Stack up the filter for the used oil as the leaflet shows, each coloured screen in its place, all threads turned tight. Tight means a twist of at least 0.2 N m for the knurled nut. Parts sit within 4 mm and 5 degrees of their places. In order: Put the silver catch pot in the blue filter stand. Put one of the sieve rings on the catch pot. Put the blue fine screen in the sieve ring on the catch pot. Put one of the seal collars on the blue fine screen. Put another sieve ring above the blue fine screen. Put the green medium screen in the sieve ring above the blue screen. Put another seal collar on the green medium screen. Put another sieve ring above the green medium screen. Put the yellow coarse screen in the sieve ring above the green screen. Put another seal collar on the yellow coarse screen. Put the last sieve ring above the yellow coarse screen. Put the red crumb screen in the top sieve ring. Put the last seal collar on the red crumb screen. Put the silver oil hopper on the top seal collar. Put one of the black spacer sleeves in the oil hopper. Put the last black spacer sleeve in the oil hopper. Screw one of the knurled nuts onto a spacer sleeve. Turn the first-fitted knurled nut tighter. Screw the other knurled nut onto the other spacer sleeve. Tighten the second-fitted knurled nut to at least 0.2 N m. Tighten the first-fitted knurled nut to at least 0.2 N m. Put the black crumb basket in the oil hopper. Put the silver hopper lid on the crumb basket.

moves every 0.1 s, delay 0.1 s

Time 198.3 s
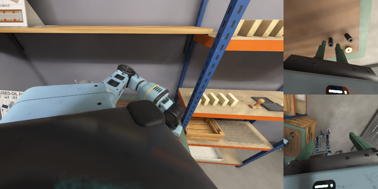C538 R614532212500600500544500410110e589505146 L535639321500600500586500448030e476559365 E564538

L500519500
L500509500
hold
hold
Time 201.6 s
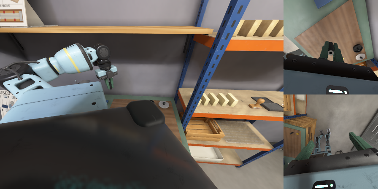C538 R614532212500600500544500410110e589506145 L445585378500600500570500571015e394543323 E564538

L449494519501482500500e493497486
L449496518501482500500e495498488
L448497517500482501500e497498492
L448496517500482501500
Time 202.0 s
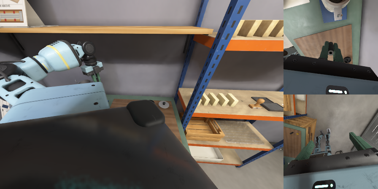C538 R614532212500600500544500410110e589505146 L422583386501600500547500588015e390540317 E564538

L448497517500482501500
L448497517500483501500
L448497518501483501500
L449496518501482501500
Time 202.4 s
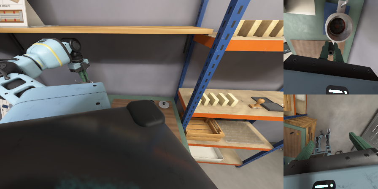C538 R614532212500600500544500410110e589505146 L399581393500600500522500598015e391539317 E564538

L452497517500483501500
L456498515500485501500
L469500511501490501500
L483501507501495501500
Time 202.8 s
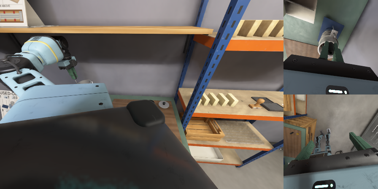C538 R614532212500600500544500410110e589505145 L378580399501600500498500600015e395537324 E564538

L494501503500498501500
L499500501
L501500501500500500500
hold
hold
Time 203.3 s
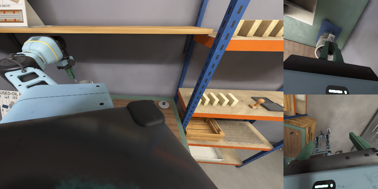C538 R614532212500600500544500410110e589505146 L376580400500600500495500600015e396537327 E564538

L500500500
L501502501
L503504503
L503505504
hold
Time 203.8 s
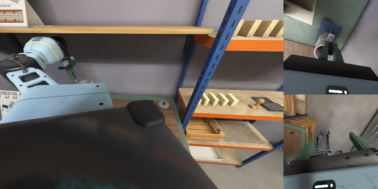C538 R614532212500600500544500410110e589505146 L377581401500600500495500600015e396538327 E564538

hold
hold
hold
L500501499
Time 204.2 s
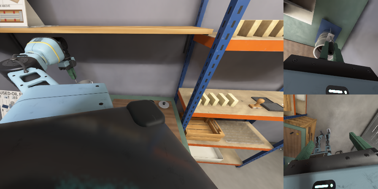C538 R614532212500600500544500410110e589505146 L377582401500600500495500600015e397538328 E564538

L500503499
L500504500
L500505500
L500505500
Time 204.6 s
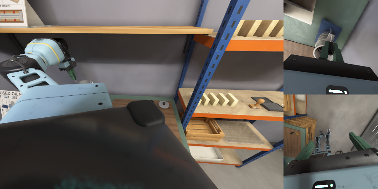C538 R614532212500600500544500410110e589505146 L377583401500600500495500600015e396539327 E564538

L500505500
L500500500
hold
hold
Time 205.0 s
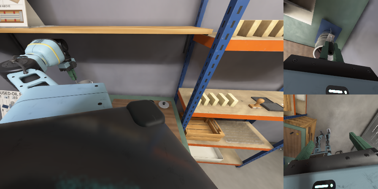C537 R614532212500600500544500410110e589505146 L377584401500600500495500600015e396539327 E564538

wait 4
L500501500
hold
L500502501
hold
hold
L499502501
hold
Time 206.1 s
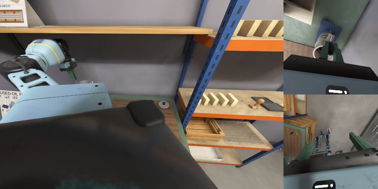C537 R614532212500600500544500410110e589505146 L377584401500600500495500600015e396539327 E564538

hold
L500501500
L501500499
L501500499
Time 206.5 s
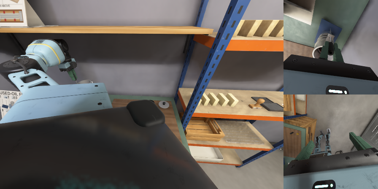C538 R614532212500600500544500410110e589505145 L377584401500600500495500600015e396539327 E564538

L501501500
hold
L500502500
hold
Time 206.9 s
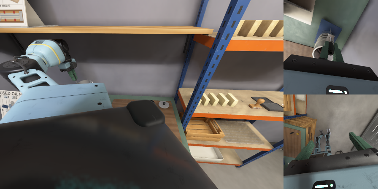C538 R614532212500600500544500410110e589505146 L377585401500600500495500600015e396539327 E564538

L500501500
L500501500
hold
L500501500
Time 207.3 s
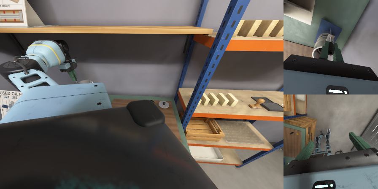C538 R614532212500600500544500410110e589505146 L377585401500600500495500600015e396540327 E564538

hold
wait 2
L500501500
L500503500
L500504500
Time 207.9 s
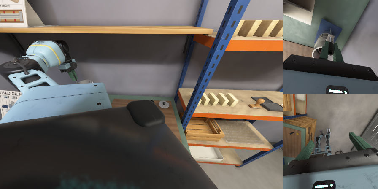C538 R614532212500600500544500410110e589505146 L377586401500600500495500600015e396540327 E564538

L500505500
L500505500
L500505500
L500504500
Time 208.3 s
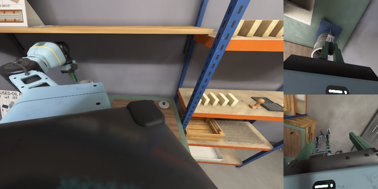C538 R614532212500600500544500410110e589505146 L376588401500600500495500600015e396541327 E564538

L500504499
L500504499
L501502500
hold
